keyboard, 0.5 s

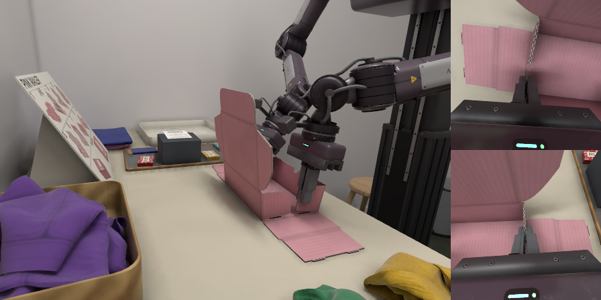R 52 245 727, -64 72 -28, -39 1 92, 3. L 170 244 541, -12 99 -4, -40 -1 92, 3. Base. Camera 290, 1 27 96, 100 -4 0

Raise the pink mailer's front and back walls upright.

R> d4 f9 w2 x3 L> a3 f9 j1 x3
